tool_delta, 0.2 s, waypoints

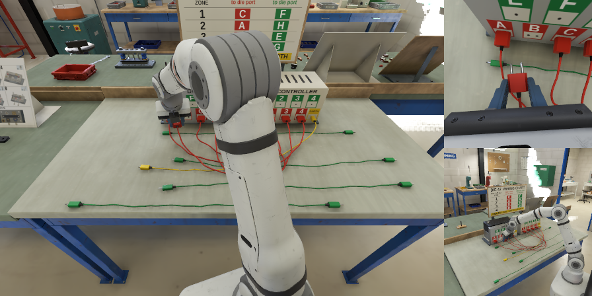R -174 458 640, -9 91 41, 98 1 20, 33. Base. Camera 550, 0 68 74, 100 0 0

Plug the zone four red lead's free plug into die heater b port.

R522516512493500514468 B500500500
